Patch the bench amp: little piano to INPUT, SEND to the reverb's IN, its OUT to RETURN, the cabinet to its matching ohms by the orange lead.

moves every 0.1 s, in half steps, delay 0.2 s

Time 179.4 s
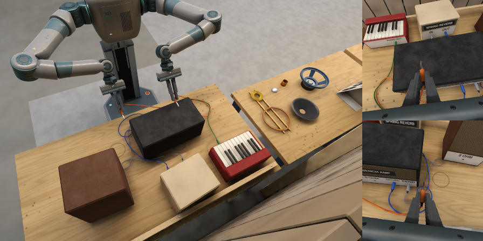C557 R425756426526581448411500455013e330678432 L499736445527581448412500452013e548667528

R455532469500502500500 L406560564e451548438
R456530464 L419590534e448570435
R457528462500502500500 L433610508500498500500e446584440
R463526460500502500500 L448622490e452592453
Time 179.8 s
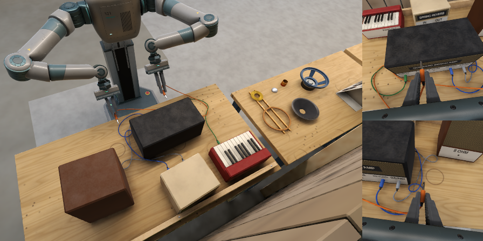C557 R417762421525582448410500456013e321680434 L482743458528581449412500452013e541673518

R467524459 L461624484e454594465
R472518463500502500500 L476614479e466586480
R476514466 L488604479e475570489
R481510475 L500588481
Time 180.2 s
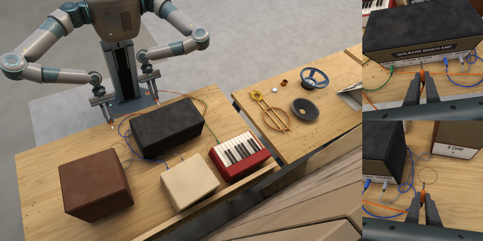C557 R410767413525582448410500457013e315682437 L473764456529582450413500451013e532689511

R485508480 L507568483
L507540489
L503518497
L503502501500500500500
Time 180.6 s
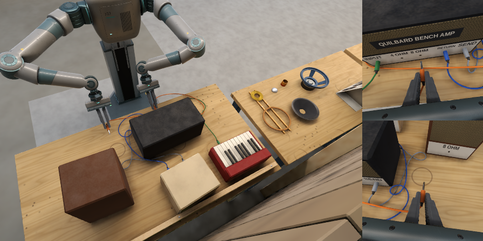C557 R407769408525582448409501458013e312682438 L473779452528581449413500451013e530698511

hold
L501498502
R501498502
hold
R503498501
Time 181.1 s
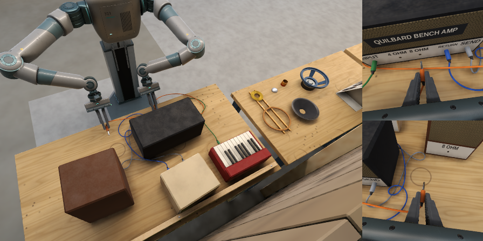C557 R407769408525582448409501458013e312682438 L473780451528582449413500452013e530698511

hold
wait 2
L509496490
L516494478
L519494475
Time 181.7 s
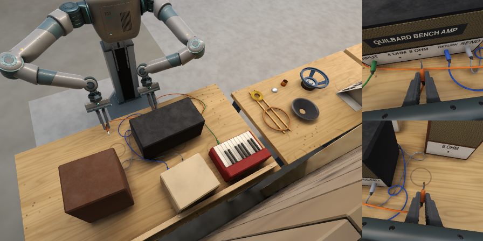C557 R407769408525582448409501458013e312682438 L473780451528582449413500452013e530698511

L514496480
L510496486
L507496489
hold
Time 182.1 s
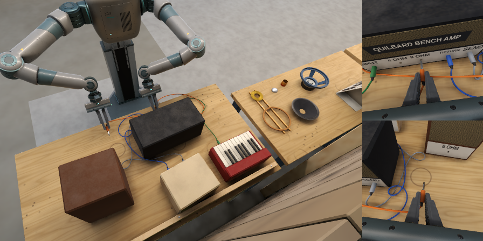C557 R407769408525582448409501458013e312682438 L476780447528582450413500451013e531697511

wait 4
L503498501
hold
L503498503
hold
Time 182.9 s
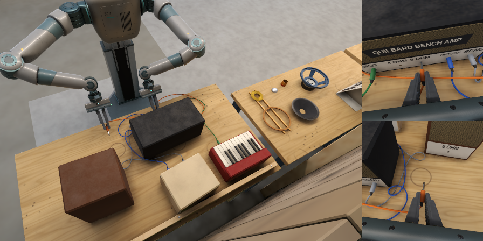C557 R407769408525582448409501458013e312682438 L477780446528582450413500452013e531697512

hold
L507498496
L511496488500498500500e499494498
L514496480e499490496
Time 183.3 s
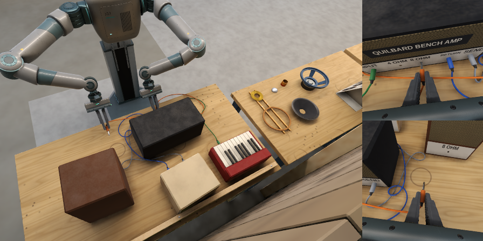C557 R407769408525582448409501458013e312682438 L477780446528582449412500452013e532697512

L516496478
L518496473
L524496466
L528496459
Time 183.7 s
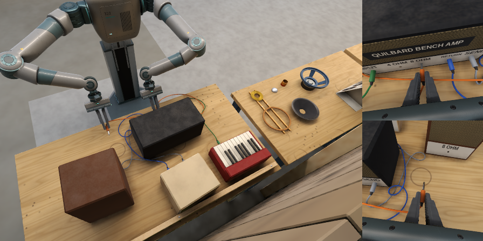C557 R407769408525582448409501458013e312682438 L477780444527583451412500452013e532695512

L527498461
L516498480
hold
hold
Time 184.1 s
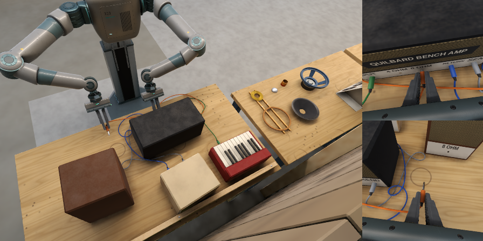C557 R407770408525582448409501458013e312682438 L480780439527583451413500451013e532695511

L507496496
hold
R501498497
R496500476 L504496499497500499500
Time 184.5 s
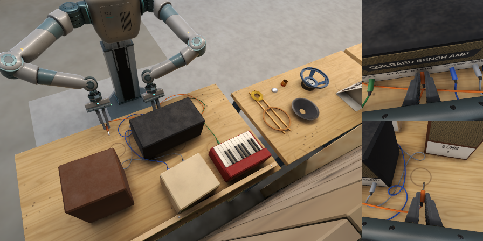C557 R407769408525582448409501458013e312682438 L481780439527583451413500451013e532695511

R491504450 L503498503500500500515
R485508427498502501500
R484508417e504496499 L500496506
R482508411e508494497 L493478517
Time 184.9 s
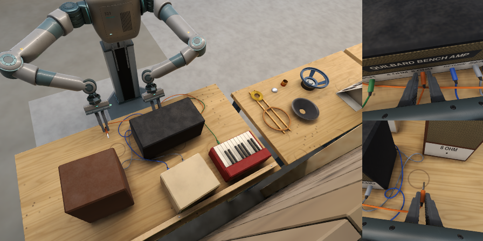C557 R406770400524582448409500458013e311682438 L481780438527583451413500451028e532695512

R481508409e509492495 L486456528498500501509
R481508409 L481428536e508458499
R482510411 L478412541500500500517e510448499
R487508412 L481392538499500498500e505432496
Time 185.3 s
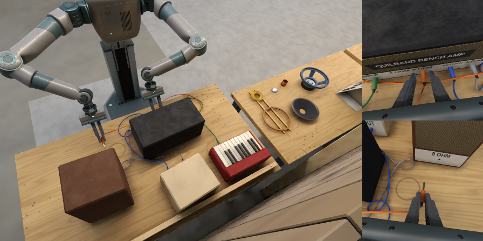C557 R403773385524582448409500459013e312681438 L479774442527583450413499451037e533692512

R490514417 L481388538499500498517e501430496
R497518423 L485384535e504428499
R501520430 L484386533500500500509e500426500
R506522439 L486400528
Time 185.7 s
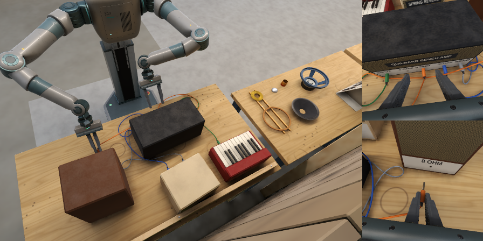C557 R401776367524582448409500459013e316681436 L475753449527582450412500452079e534679512

R510520448 L489420525
R508514468 L495452516
R504504486
R501498497 L499494504
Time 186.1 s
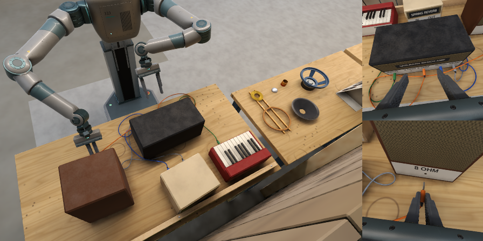C557 R402780359524582448409500459013e322683434 L473740452527582450412499452080e534670512

hold
hold
hold
hold
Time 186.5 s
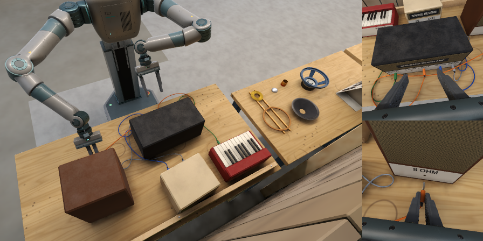C557 R402780358524581447409500459013e323683434 L473740452527582450413500452080e534669512

R509496489501500502500
R517496475
R518496473
R514496478
R507496485
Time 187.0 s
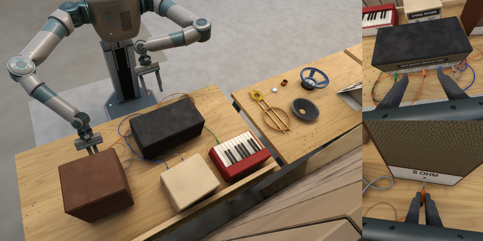C557 R405780355524582448409500458013e327683433 L473740452527582450413500452080e534669512

R505496490
R504496494
hold
hold
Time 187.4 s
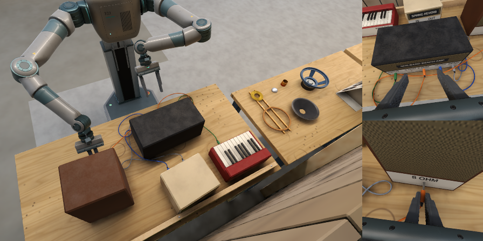C557 R406780352523582448409500459013e329684432 L473740452527582450413500452080e534669512

hold
hold
R504496494
R508496487
R511496482
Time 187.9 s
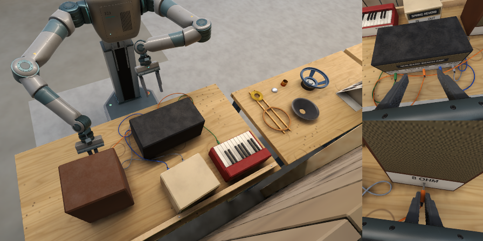C557 R406780352523582448409500459013e329684432 L473740452527582450413500452080e534669512

R512496481
R514494474
R518494466
R520494459
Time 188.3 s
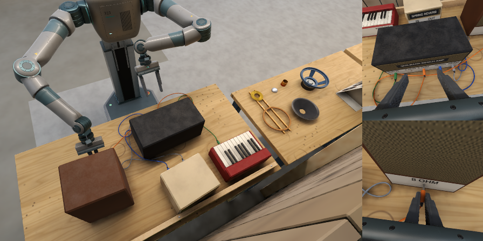C557 R406780351523583449409500459013e332684431 L473739453527582450412500452080e534669512

R521494461
R514494474
hold
hold
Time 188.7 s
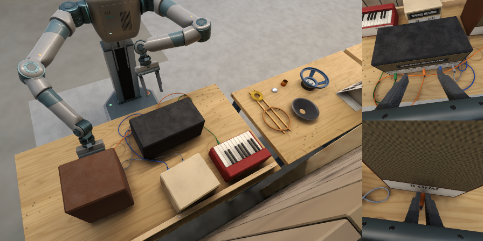C557 R409781346522583449409499459013e337685431 L473740452527582450413500452080e534669512

hold
hold
R504494499497500499500
R501496502500500500511
R501498504
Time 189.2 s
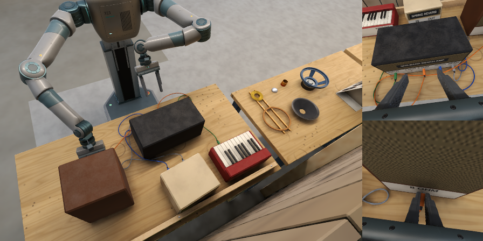C557 R409780345523583449409499459013e337685431 L473740453527582450413500452080e534669512

hold
hold
R496496508
R493498517
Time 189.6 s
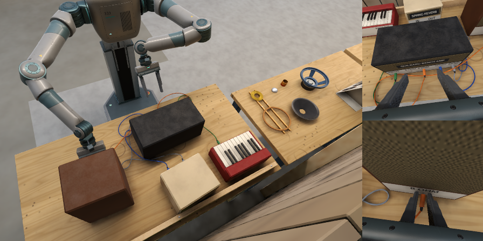C557 R409781345523583449409499459024e337685431 L474740452527582450413500451080e534669512

R488502527
R487504536497500499500
R486504539
R486504539497500499500e476502504
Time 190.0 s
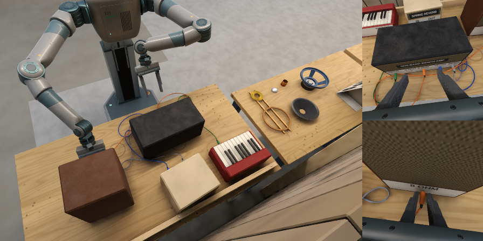C557 R408781348523583449409499459024e333685431 L473740452527582450413500452080e534669512

R488502534497500499500e480496505
R493500522e489500504
Re500502500
hold
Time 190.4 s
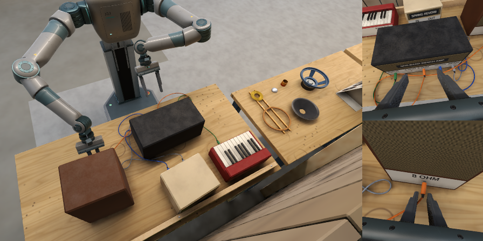C557 R405782354523582447409500459024e328685432 L473740452527582450413500452080e534669512

R500500506500500500476
hold
R499496504
hold
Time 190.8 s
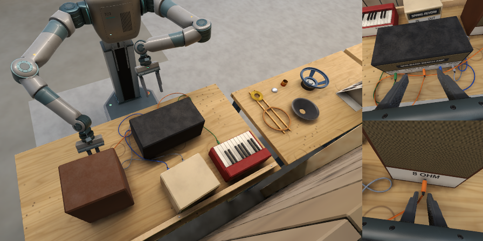C557 R405782354523582447409500459006e327685433 L473740452527582450413500452080e534670512

hold
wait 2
R504496499
R506498494
R508496487
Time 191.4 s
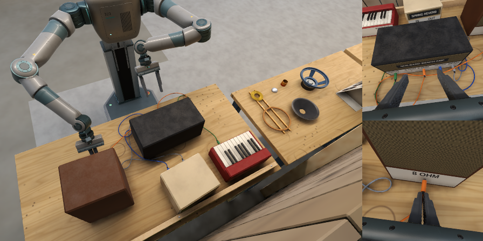C557 R405782354523582447409500459005e328685432 L473740452527582450413500452080e534670512

R511498482
R513498476
R516498473
R514498474
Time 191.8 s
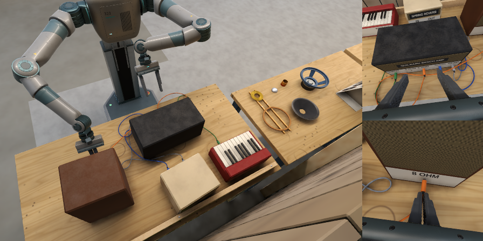C557 R405782354523583449409500459005e330685432 L473739453527582450412500452080e534670512

hold
R509498484
hold
hold
R506498494497500499500
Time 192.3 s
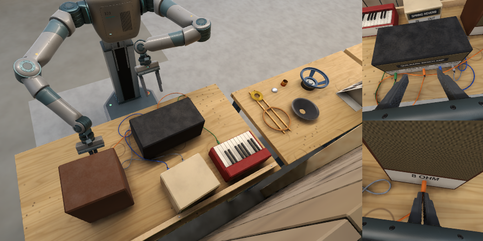C557 R405782352522583449409500459005e331685432 L473739453527582450413500452080e534670512

R503496501500500500521
R501496502
R498498505
R496494508498500501500 L500496506497500499500
R497488510
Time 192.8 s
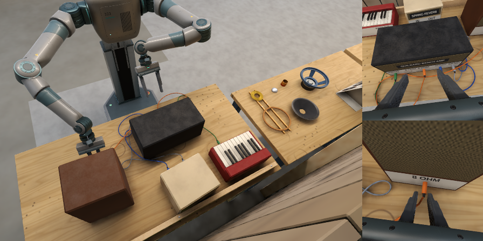C557 R406783352522583449409500459026e331685431 L474740452527582450413500451080e534670512

R494470515
R493446522500500500515e484470501
R490418531e467450507 Le500500500
R488398538500500500531e458440512 L501498504
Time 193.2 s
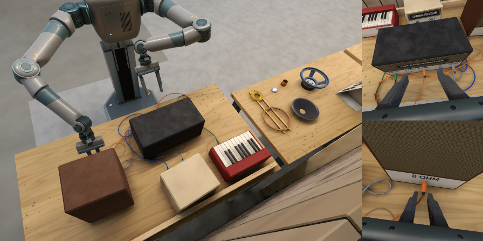C557 R405780353522583449409499459026e328683432 L473740452528581449413500451080e534670512

R485384541497500499500e454440514
R486378541497500499514
R489390536
R491414529
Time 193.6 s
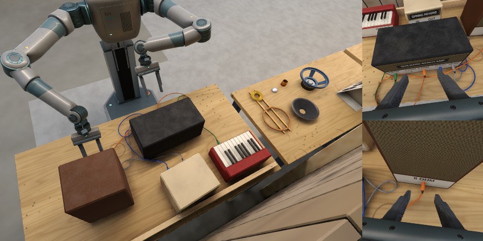C557 R402759360523582448409499459079e318672435 L473739452528581449413500452080e534669512

R496446518500500500500
hold
R499492504
hold
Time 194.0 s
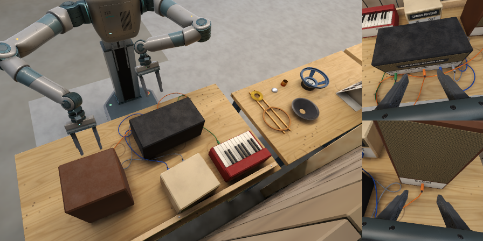C557 R401748363523582447409499459079e314667437 L473740452528582449413500452080e534669512

hold
hold
hold
hold
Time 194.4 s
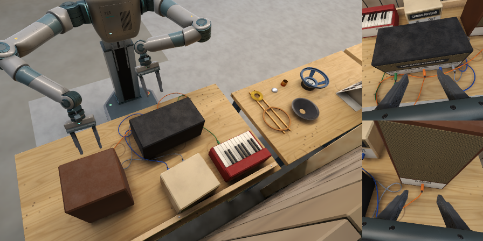C557 R401748363523582447409499459079e314667437 L473740452528582449413500452080e534669512

R501496504
hold
hold
hold
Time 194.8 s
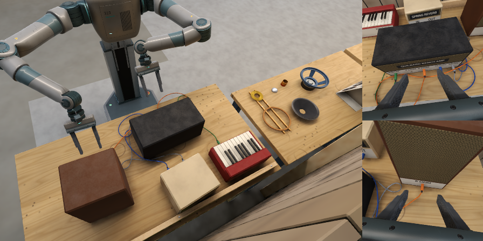C557 R401748363523582447409499459079e314667437 L473740452528582449413500452080e534669512

done
